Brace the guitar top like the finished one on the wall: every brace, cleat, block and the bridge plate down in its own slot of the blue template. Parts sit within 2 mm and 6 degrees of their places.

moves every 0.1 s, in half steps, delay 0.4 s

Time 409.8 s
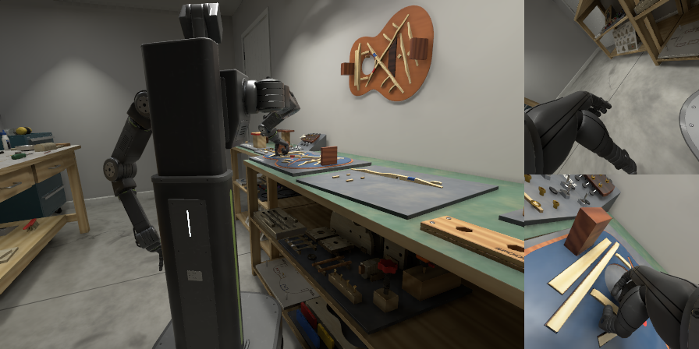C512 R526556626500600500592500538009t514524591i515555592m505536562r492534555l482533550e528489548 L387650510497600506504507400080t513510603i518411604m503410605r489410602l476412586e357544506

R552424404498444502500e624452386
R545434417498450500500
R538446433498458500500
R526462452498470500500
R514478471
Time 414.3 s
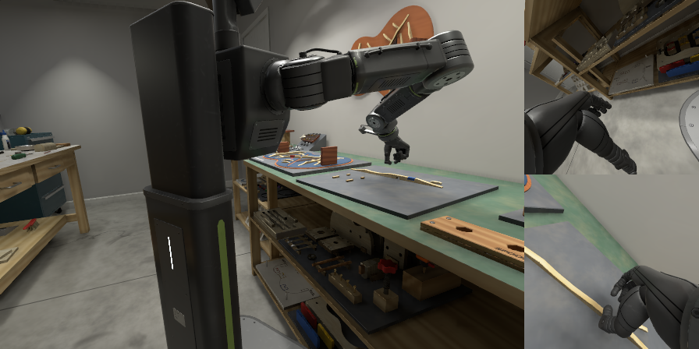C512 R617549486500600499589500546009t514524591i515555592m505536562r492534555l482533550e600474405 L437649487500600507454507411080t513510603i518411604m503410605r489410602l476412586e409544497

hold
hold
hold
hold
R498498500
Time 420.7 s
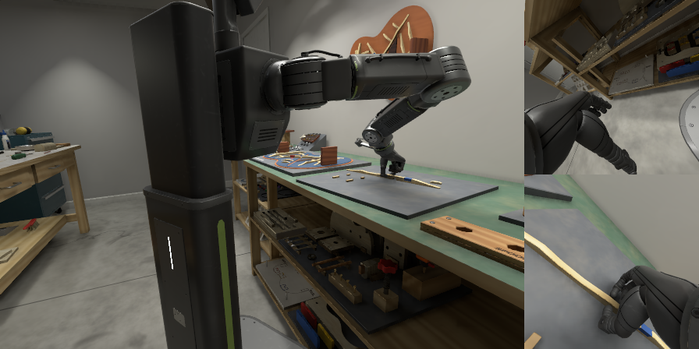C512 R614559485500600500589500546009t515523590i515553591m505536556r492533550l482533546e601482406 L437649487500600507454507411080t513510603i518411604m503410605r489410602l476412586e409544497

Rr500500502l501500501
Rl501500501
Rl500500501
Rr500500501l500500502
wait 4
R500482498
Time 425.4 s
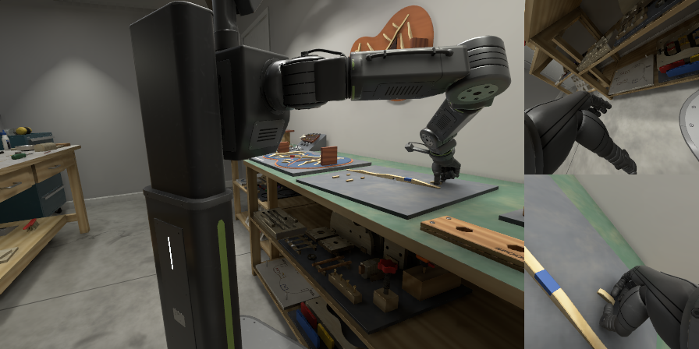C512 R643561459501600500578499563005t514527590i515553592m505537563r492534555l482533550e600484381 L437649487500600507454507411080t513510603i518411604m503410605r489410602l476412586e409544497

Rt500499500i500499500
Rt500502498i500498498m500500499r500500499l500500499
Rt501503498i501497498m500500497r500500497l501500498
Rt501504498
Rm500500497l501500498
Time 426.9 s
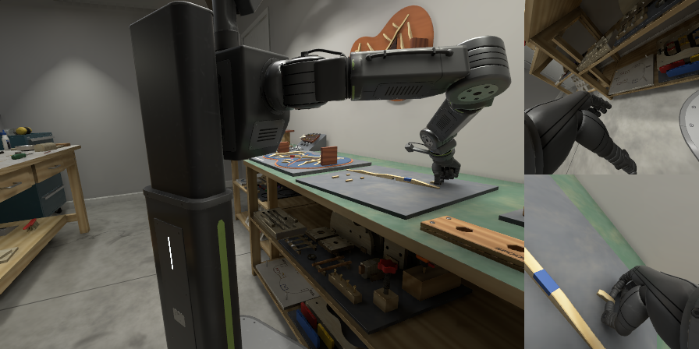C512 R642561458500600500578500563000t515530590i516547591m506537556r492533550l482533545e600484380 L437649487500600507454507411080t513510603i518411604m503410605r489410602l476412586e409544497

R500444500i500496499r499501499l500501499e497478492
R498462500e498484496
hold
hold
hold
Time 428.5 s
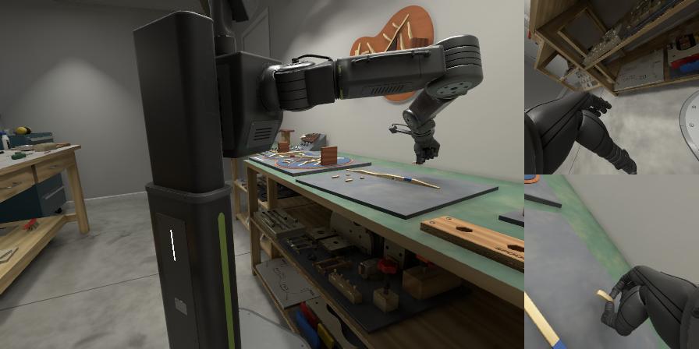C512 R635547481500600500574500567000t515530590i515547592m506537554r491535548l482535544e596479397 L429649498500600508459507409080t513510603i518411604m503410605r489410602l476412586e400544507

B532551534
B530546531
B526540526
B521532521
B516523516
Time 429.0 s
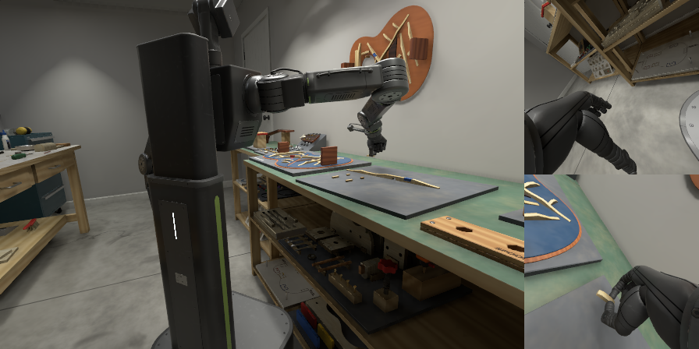C512 R614547534500600500565500576000t515530590i515547592m506537554r491535548l482535544e586479445 L407649524499600507471507404080t513510603i518411604m503410605r489410602l476412586e378544529

B509514509
hold
hold
hold
hold
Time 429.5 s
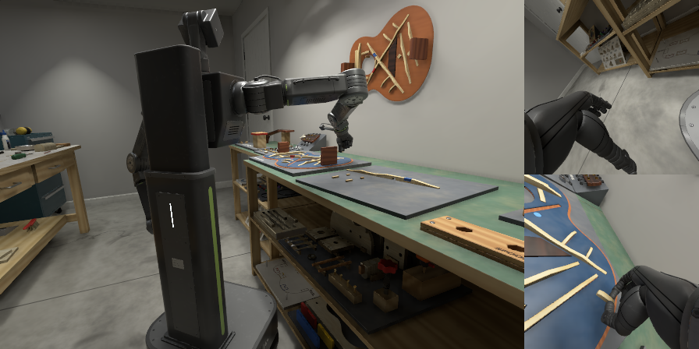C512 R594547570501600500557500582000t515530590i515547592m506537554r491535548l482535544e575479479 L389650540498600507480507402080t513510603i518411604m503410605r489410602l476412586e360544543

hold
hold
hold
Ri501496497
hold
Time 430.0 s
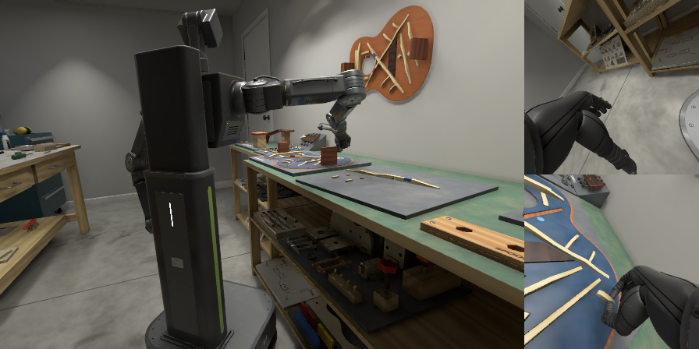C512 R593547571500600500557500582000t515530590i515547592m506537554r491535548l482535544e574480480 L388649541498600507481507402080t513510603i518411604m503410605r489410602l476412586e358544543

hold
R478496518498488500500
R458496541496474502500
R432494569494458501500
R412492589494446503500
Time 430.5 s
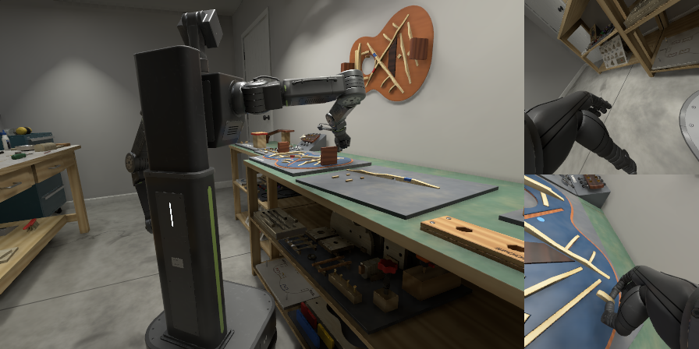C512 R593547571500600500557500582000t515530590i516547591m506537554r491535548l482535544e574479480 L388649541498600507481507402080t513510603i518411604m503410605r489410602l476412586e358544543

R397490604492438503500e479484605
R391490609492434503500
R388492613490432501500
R388494611490432499500
R393502605492434499500
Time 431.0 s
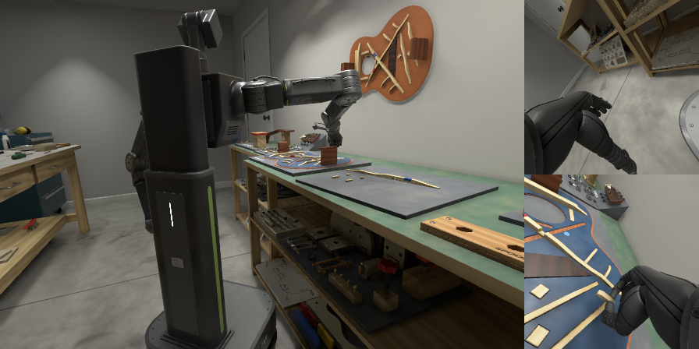C512 R584547581500600497539503592000t515530590i516547591m506537554r491535548l482535544e573478490 L388649541498600507481507402080t513510603i518411604m503410605r489410602l476412586e358544543

R402512596494440500500
R421530576496452500500
R443546553496466500500e446540572
R467550529498480498500
R485546511
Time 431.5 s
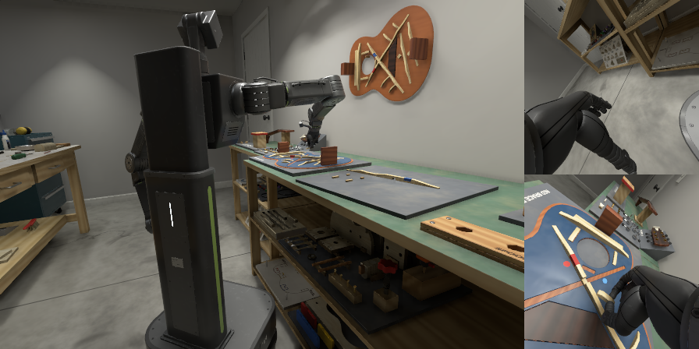C512 R561546605503599489491511599000t515530590i516547591m506537554r491535548l482535544e565479515 L388649541498600507481507402080t513510603i518411604m503410605r489410602l476412586e358544544

R496530502
hold
hold
hold
hold
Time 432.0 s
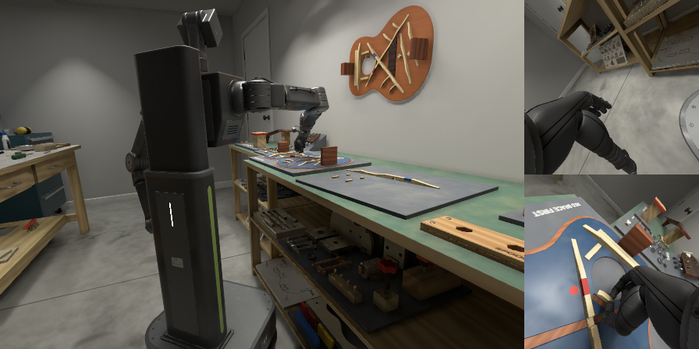C512 R550554616506599487467515593000t515530590i516547591m506537554r491535548l482535544e555487529 L388649541498600507481507402080t513510603i518411604m503410605r489410602l476412586e359544543

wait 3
R502498498
R504500500500502502500
R504504500
R502506498
R500508498
R500506498
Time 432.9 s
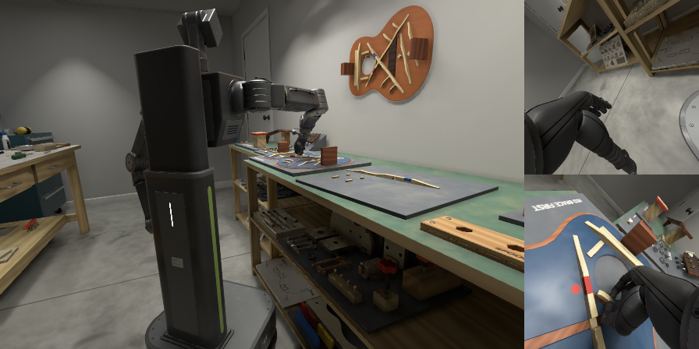C512 R550556616506599487467514593000t515530590i516547591m506537554r491535548l482535544e555488530 L388649541498600507481507402080t513510603i518411604m503410605r489410602l476412586e359544543

R500504498
hold
hold
hold
hold
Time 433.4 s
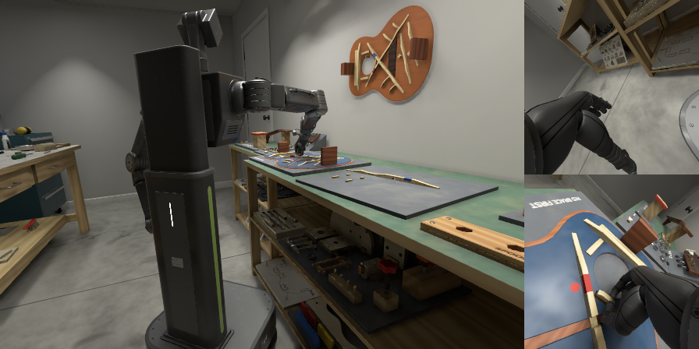C512 R550557616505599487468514594000t515530590i516547591m506537554r491535548l482535544e555490530 L388649541498600507481507402080t513510603i518411604m503410605r489410602l476412586e359544543

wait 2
Rt500502500i500498499
Rt500501500i500499500
Rt500499500i500501500
Rt500498500i500502500
Rt500497500i500503500
hold
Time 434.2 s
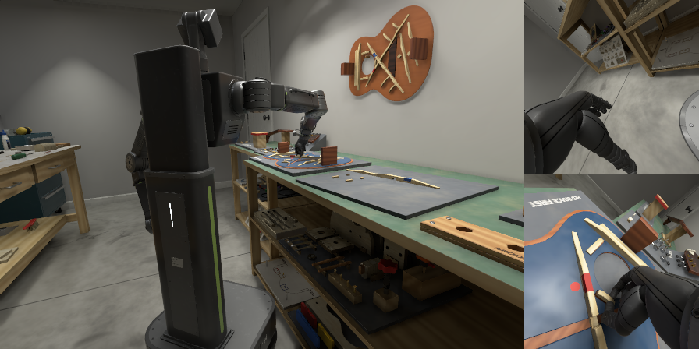C512 R551558616505599487468514594000t514530590i516547591m506537554r491535548l482535544e555490530 L388649541498600507481507402080t513510603i518411604m503410605r489410602l476412586e359544543

Ri499503500m500500502r500500501l500500501
Rm500499504r500499503
hold
Ri500501500m500500502l500500501
hold
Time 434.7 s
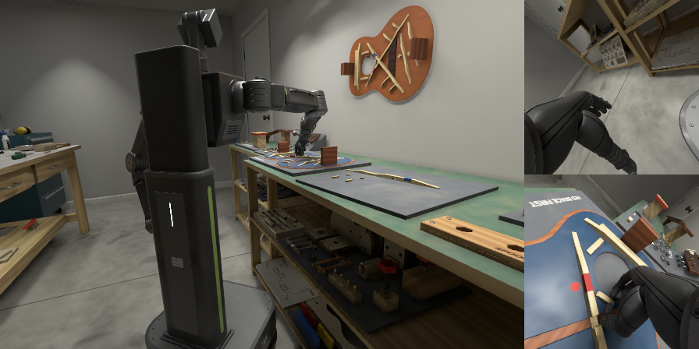C512 R551558616505599487468514594004t514527590i516550591m506537554r491535548l482535544e555490530 L388649541498600507481507402080t513510603i518411604m503410605r489410602l476412586e359544543

hold
hold
hold
hold
hold
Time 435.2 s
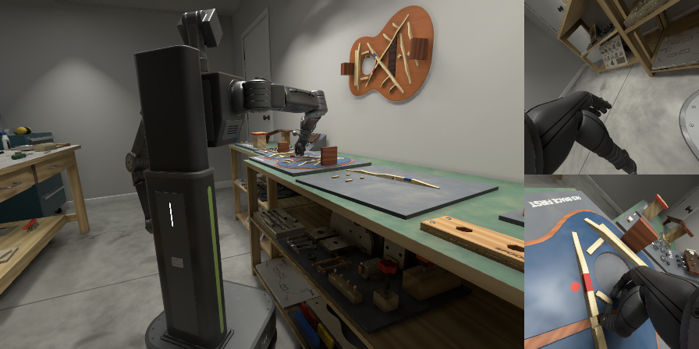C512 R551558616505599487468514594005t514526590i515552591m506537558r491534551l481535545e555490530 L388649541498600507481507402080t513510603i518411604m503410605r489410602l476412586e359544543

R498478498
R498452498
R500414496m500500502r500500502l500500501
R505390484502504500500m500500503l501498503
R524394448502516500500m500500503e546430436
R544416405502528500500m500500502r500500502l500499502e563428399
R561448373502538502500m500500502l500500501
R568470355504542502500r500500502l500500501
R569486349504544502500
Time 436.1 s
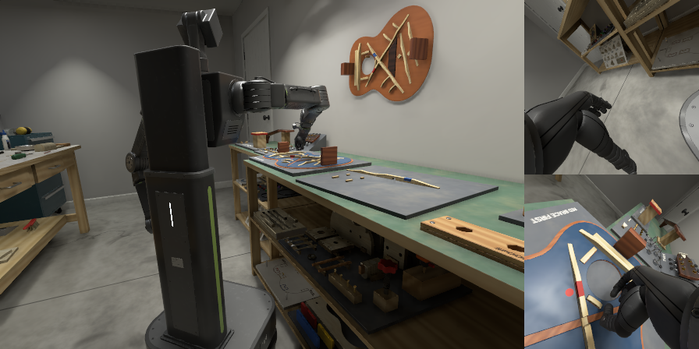C512 R551546616505599487468514594005t514526590i515552591m506537559r491534552l481534546e557484528 L388649541498600507481507402080t513510603i518411604m503410605r489410602l476412586e359544543

R569494347504546502500l501500501
R569496347504546502500
R569496347504546500500
R569496347502546500500
R569496347502546500500
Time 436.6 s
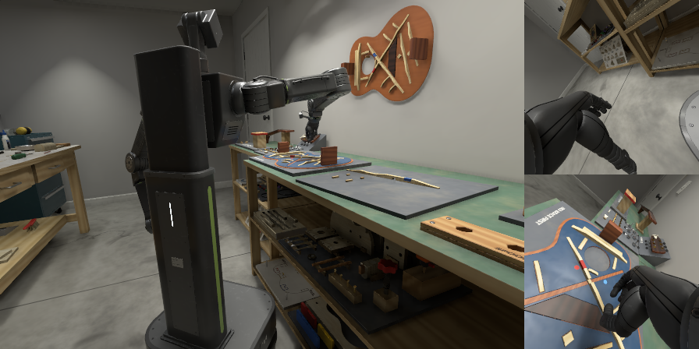C512 R563534592502599490493511599005t514526590i515552591m506536562r491534555l482533549e570473501 L388649541498600507481507402080t513510603i518411604m503410605r489410602l476412586e358544543

R571496349502546500500
R571496349502546500500
R569496347502546498500e445568367
R569496347502546498500e436572378
R569498347502546498500
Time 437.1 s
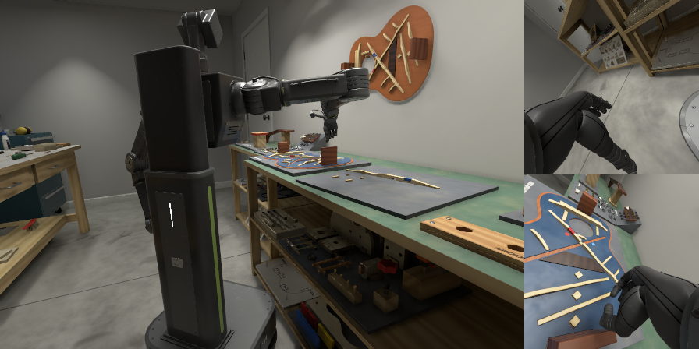C512 R577533560499600493526507596005t514526590i515552591m506536562r491534555l482533550e573480466 L388649541498600507481507402080t513510603i518411604m503410605r489410602l476412586e358544543

R569498347502546498500
R569498347502546496500
R569500347500546496500
R569504347500546496500e431514434
R569514351500544498500e438508445
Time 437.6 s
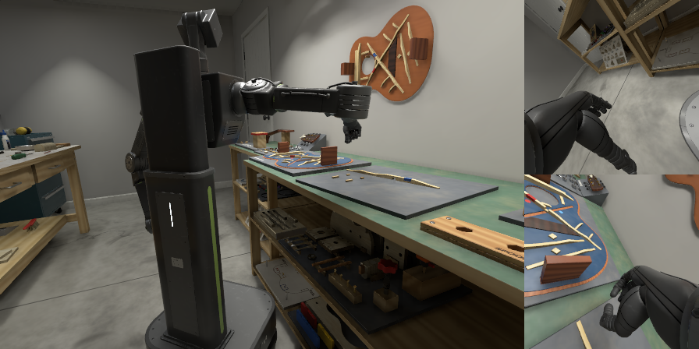C512 R592532529498600497556504582005t514526590i515552591m506536562r491534555l482533550e562494438 L388649541498600507481507402080t513510603i518411604m503410605r489410602l476412586e358544543

R559540372500538498500e447512457
R547570400500530498500e456520470
R527590438498520498500
R512592471498510498500
R503578490
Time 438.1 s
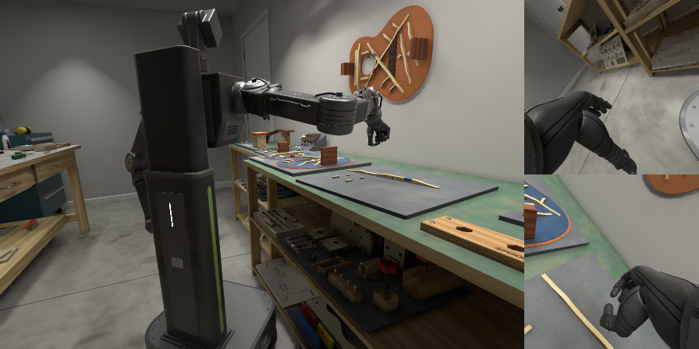C512 R607533497499600500580501560005t514526590i515552591m506536562r491534555l482533550e547500422 L388649541498600507481507402080t513510603i518411604m503410605r489410602l476412586e359544543

R498558498
R498534500
R498516500
hold
hold
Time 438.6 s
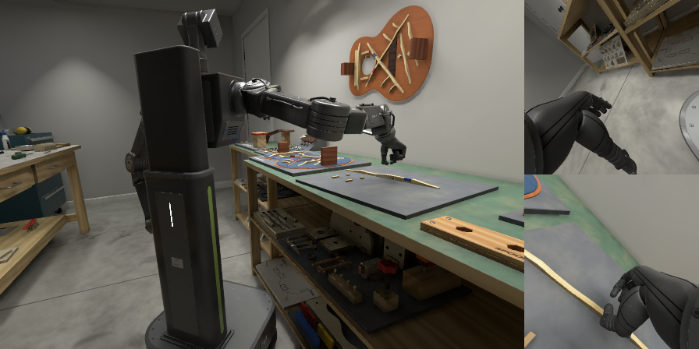C512 R613550484500600500588500548005t514526590i515552591m506536562r491534555l482533550e541504419 L388649541498600507481507402080t513510603i518411604m503410605r489410602l476412586e358544543

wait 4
R496502502t500498500i499503500
R496504502500498500500e496508500
R496508502
R496512502i500501500
R498516502
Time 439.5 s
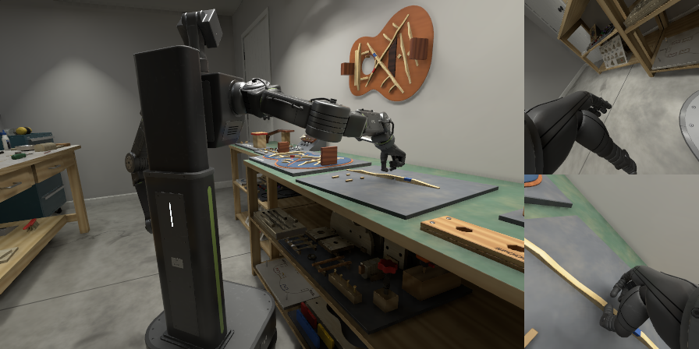C512 R613554484500600500588500548005t514526590i515552591m506536562r491534555l482533550e541504419 L388649541498600507481507402080t513510603i518411604m503410605r489410602l476412586e358544543

R498520502
R500518500
R500514500
R500508500
hold
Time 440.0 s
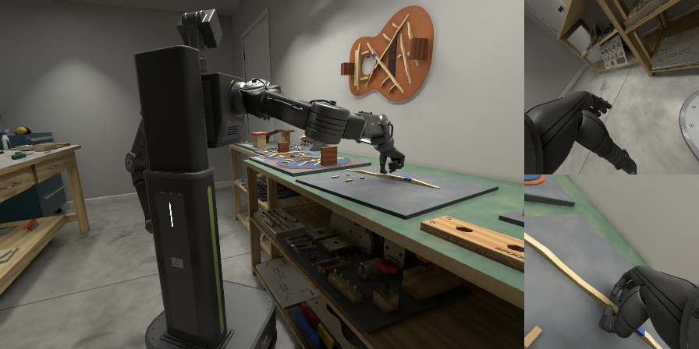C512 R613556484500600500587500549009t514524590i515555591m506537562r491534555l482533550e541505419 L388649541498600507481507402080t513510603i518411604m503410605r489410602l476412586e358544543

hold
hold
Rt500503500i500498500
Rt500505500i500495500
hold
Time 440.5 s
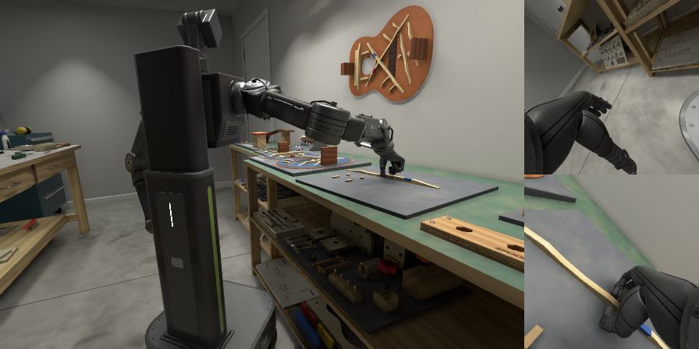C512 R613559484500600500587500549009t514524590i515555591m506537562r491534555l482533550e541506419 L388649541498600507481507402080t513510603i518411604m503410605r489410602l476412586e358544543

Ri500495500
Ri500495500
Ri500495500
Rt500497500i500499500
Rt500501499i500498499m500500499
Rt501503498i501497498m500500497r500500497l500500498
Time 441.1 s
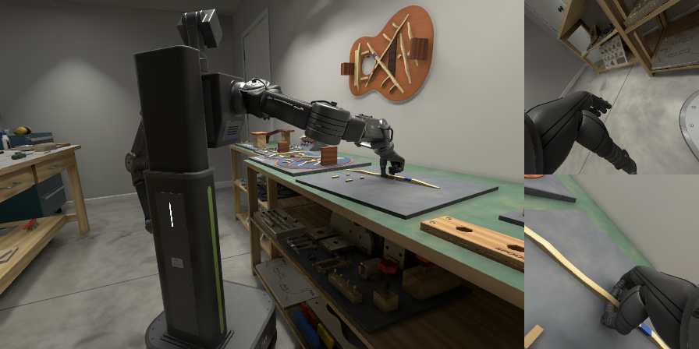C512 R613559484500600500587500549001t514529590i515550592m506537562r491534555l482533550e541506419 L388649541498600507481507402080t513510603i518411604m503410605r489410602l476412586e358544543

Ri501497498
Rt501504499i501496498m500500497
Rt500504499m500500497r500500498l500500498
Rr500500498
Ri500496498m500500497r500500498l501501498
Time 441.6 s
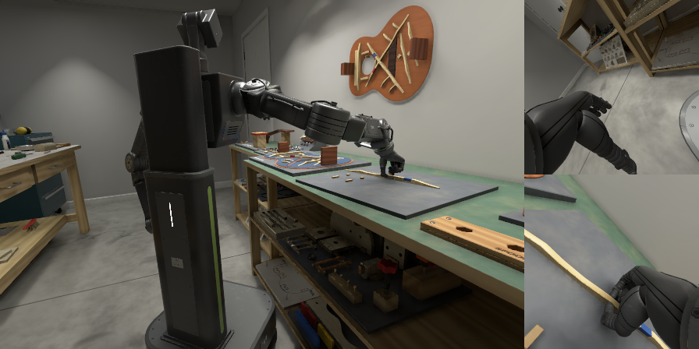C512 R613559484500600500587500549001t515529590i516547591m506537561r491534554l482533549e541506419 L388649541498600507481507402080t513510603i518411604m503410605r489410602l476412586e358544543

Rr500500498l501501498
R498488502m500500498r500501498
R498468502
R498438500e498490496
R498404500e499484494
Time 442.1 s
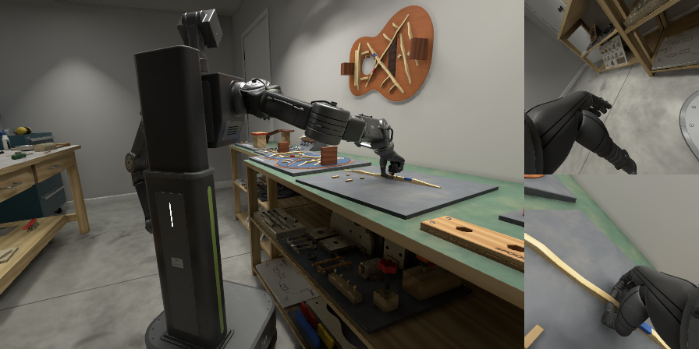C512 R613559484500600500587500549000t514529590i515547591m506537556r491534551l482534546e541506419 L388649541498600507481507402080t513510603i518411604m503410605r489410602l476412586e358544543

R493384511500494498500e504480496
R481378533500482500500e516476503
R462396565500466500500e527474512
R446430598500450500500e536480523
R432462623500436500500e545484534
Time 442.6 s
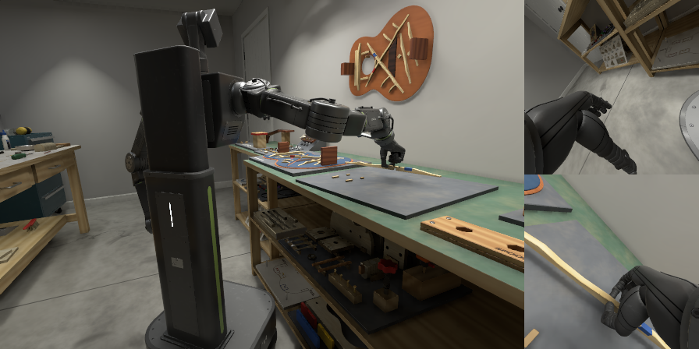C512 R613548484500600500587500549000t514529590i515547592m506537555r492535549l482534545e541504419 L388649541498600507481507402080t513510603i518411604m503410605r489410602l476412586e358544543

R425484634500430500500e553482543
R422496638500426500500e560478553
R422502640500426502500e565472562
R422502640500426502500e570468576
R420502640502426502500
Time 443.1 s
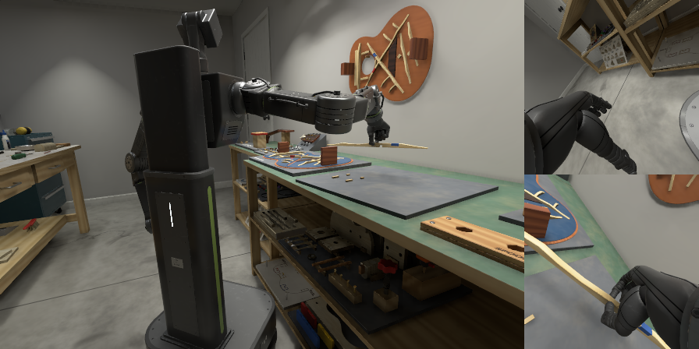C512 R603531502501600500568500573000t514529590i515547592m506537555r492535549l482534545e546499422 L388649541498600507481507402080t513510603i518411604m503410605r489410602l476412586e358544543

R420502640502426500500
R420502640502426500500
R420502640502426500500
R422502640502426500500
R422502640502428500500
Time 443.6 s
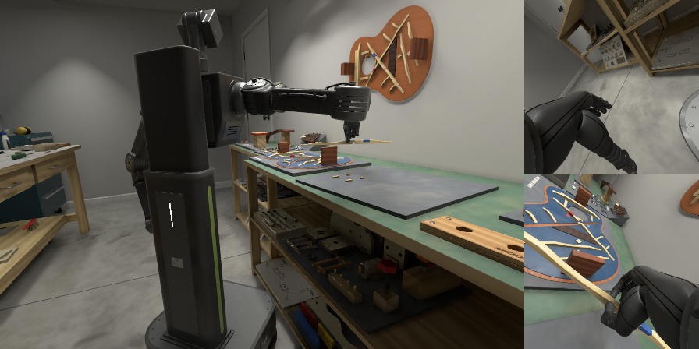C512 R587531531500600499521501598000t514529590i515547592m506537555r492535549l482534545e560493436 L388649541498600507481507402080t513510603i518411604m503410605r489410602l476412586e358544543

R422502640502428500500
R420502640502428500500e508458673
R420502640502426500500
R422504638502426500500
R422510638502428500500
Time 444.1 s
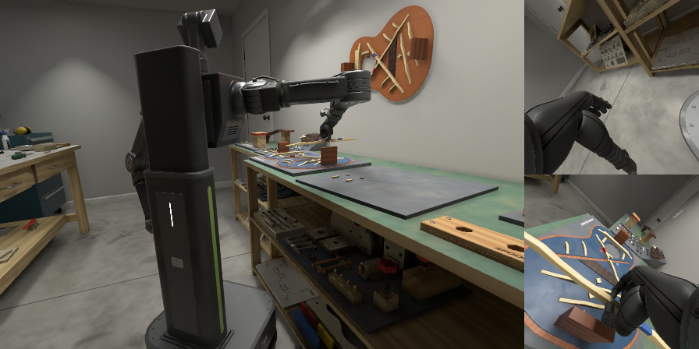C512 R571532561500600499467501594000t514529590i515547592m506537555r492535549l482534545e573481463 L388649541498600507481507402080t513510603i518411604m503410605r489410602l476412586e358544543

R427528626502434500500
R437554607502444500500
R454576574502460500500e438552615
R475588540e458552571
R491582515e475542534
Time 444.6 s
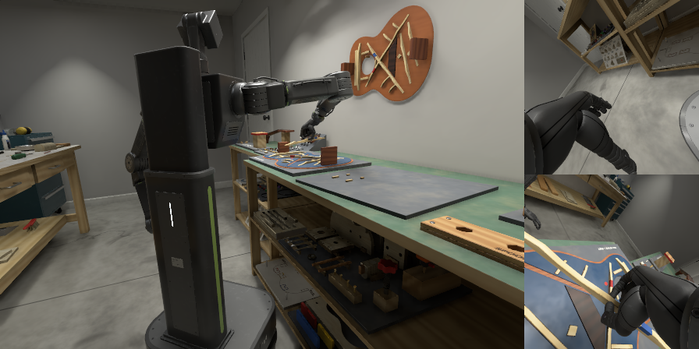C512 R555533590500600499423501564000t514529590i515547591m506537555r492535549l482534545e571477501 L388649541498600507481507402080t513510603i518411604m503410605r489410602l476412586e358544544

R500566502
R502544498
R500524498
hold
hold
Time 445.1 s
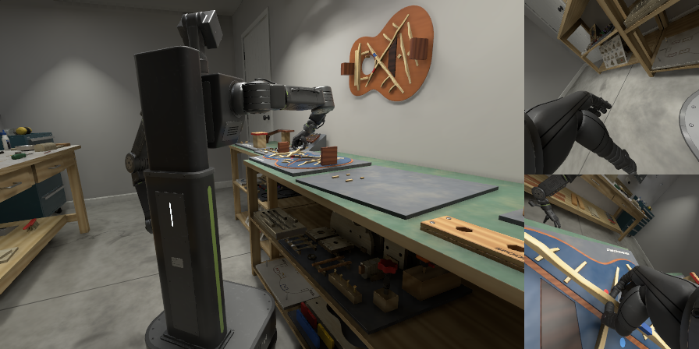C512 R547549603500600499411500546000t514529590i515547591m506537555r492535549l482534545e560486523 L388649541498600507481507402080t513510603i518411604m503410605r489410602l476412586e358544544

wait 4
R502502498
R504504496498500502500
R502510496
R500512498
hold
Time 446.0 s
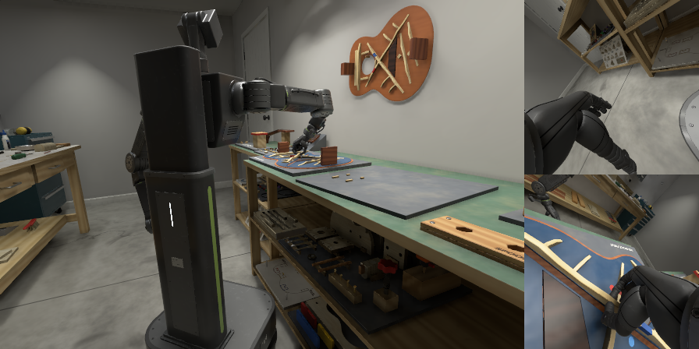C512 R548553603500600500411500546000t514529590i515547591m506537555r492535549l482534545e559489524 L388649541498600507481507402080t513510603i518411604m503410605r489410602l476412586e358544543

hold
R500500498
hold
hold
hold
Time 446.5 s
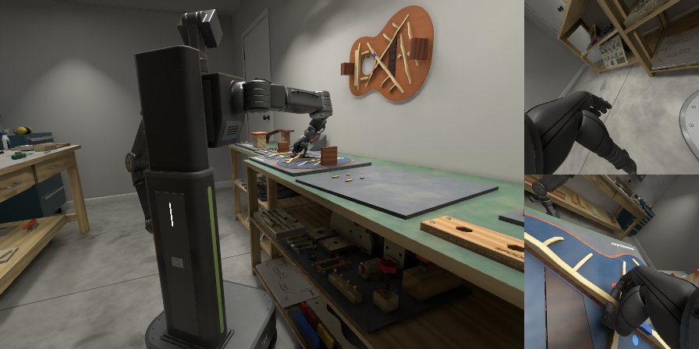C512 R548555603499600499411500546000t514529590i515547591m506537555r492535549l482534545e558491525 L388649541498600507481507402080t513510603i518411604m503410605r489410602l476412586e358544543

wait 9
R498500498
R498506498
R498512498
R500512498
R500510498
hold
hold
hold
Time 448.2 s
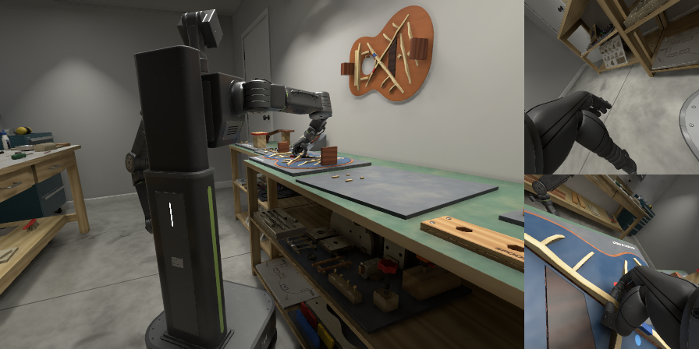C512 R548556603499600499411500546000t514529590i515547591m506537555r492535549l482534545e558492525 L388649541498600507481507402080t513510603i518411604m503410605r489410602l476412586e358544543

hold
hold
hold
hold
hold
R500492498
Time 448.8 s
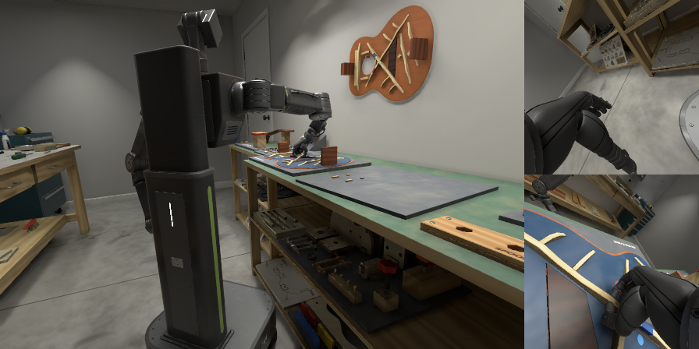C512 R548557602500600499411500546000t514529590i515547591m506537555r492535549l482534545e558492525 L388649541498600507481507402080t513510603i518411604m503410605r489410602l476412586e358544543

R500484498
R500484498500502500500
R498488498
R498494498498502502500
hold
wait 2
